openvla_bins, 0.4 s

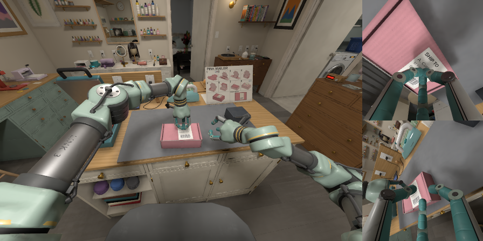R 158 36 569, -33 -8 94, 21 97 16, 29, tips 0 -23 147, 19 11 147, -19 11 146. L 14 36 667, 10 78 62, 9 -63 77, 0, tips 0 7 146, 5 -3 146, -6 -3 146. Base. Head -1 39. Camera 1409, 0 -77 -63

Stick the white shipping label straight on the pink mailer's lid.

128 128 128 128 128 128 52 128 128 128 128 128 128 128 128 128 128 124 132 130 124 125 0 128 133 131 135 125 132 121 125 133 128 128 128 128 128
